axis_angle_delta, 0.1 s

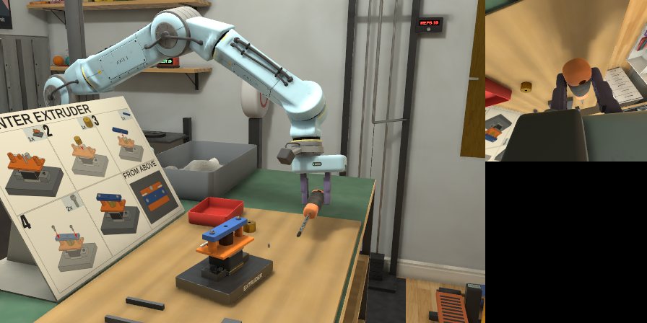R 740 -131 71, 12 -24 -96, 99 -2 13, 33. Base. Camera 908 -1017 361, -32 92 -23, 94 33 0

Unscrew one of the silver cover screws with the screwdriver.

position: 0.0 0.0 0.0; rotation: -0.58 -0.28 0.76 0.2; gripper: 0.0
base: 0.0 -1.0 0.0
